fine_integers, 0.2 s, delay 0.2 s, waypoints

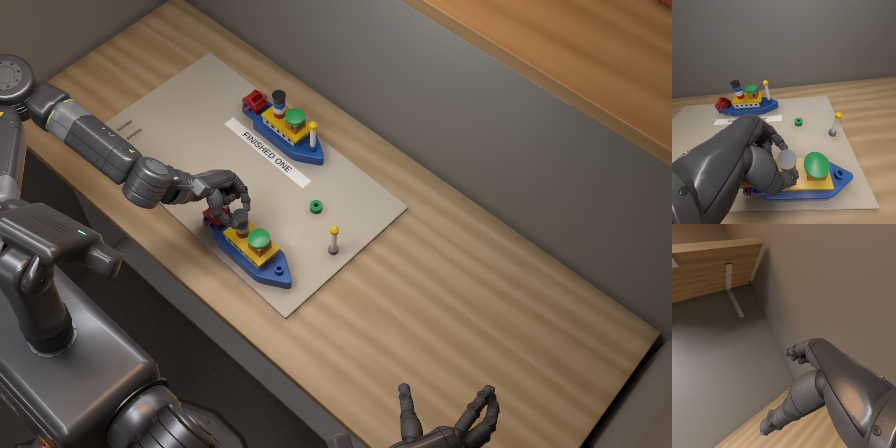R 327 -473 405, 86 38 -33, 49 -80 34, 96, tips 15 -12 123, 21 106 124, 4 106 125, -13 107 122, -28 104 102. L 445 78 141, 13 -49 -86, -97 -26 0, 19, tips 16 -22 124, 15 -67 125, 7 -45 62, -10 -42 56, -22 -41 51. Base. Camera -60 -574 1405, 41 33 -85, 67 -74 3
32738,-47291,40465,-23467,-9793,-17957,9600,1495,-1202,12307,2112,10564,12424,395,10632,12533,-1255,10668,12163,-2815,10436,10223,44539,7798,14139,21854,-16765,5962,1909,1587,-2187,12404,1492,-6722,12513,680,-4471,6247,-988,-4244,5604,-2161,-4137,5096,0,0,0

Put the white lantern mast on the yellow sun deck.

32692,-47258,40491,-23480,-9819,-17970,9600,1492,-1200,12307,2112,10562,12425,393,10631,12533,-1256,10666,12164,-2816,10434,10224,47573,4311,17035,21946,-16672,6041,3256,1487,-1287,12404,1492,-7922,12513,581,-4367,7205,-980,-4097,6354,-2069,-3937,5739,1,9,-1
